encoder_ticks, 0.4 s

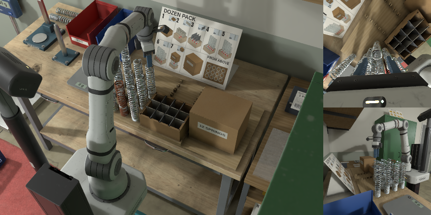R joints -12 14 95 -1 71 56, 545 77 257, 0 0 -100, -70 -71 0, 56. Torso joints 514. Base. Camera -397 -576 1300, 54 34 -77, 49 -87 -5
1916,2208,3134,2035,2854,2691,56,514,0,0,2048

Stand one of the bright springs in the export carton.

1915,2211,3135,2035,2849,2697,58,514,0,0,2048
